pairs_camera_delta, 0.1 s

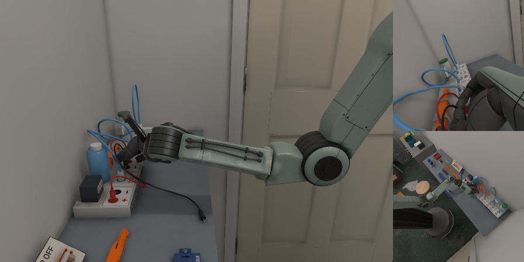R -211 67 905, -77 42 48, 35 -34 87, 0, tips 22 47 129, 25 63 131, 8 52 86, -14 48 76. Base. Camera 467, 0 -93 -37

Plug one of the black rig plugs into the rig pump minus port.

position x=+0 y=+7 z=+3 rotation rx=+0.0 ry=+0.0 rz=-0.1 thumb thumb_x=+2 thumb_y=+12 thumb_z=-7 index index_x=+3 index_y=-12 index_z=-8 middle middle_x=+0 middle_y=+0 middle_z=-4 ring ring_x=+0 ring_y=+0 ring_z=-3 | base forward=+0 left=+0 turn_left=+0.0
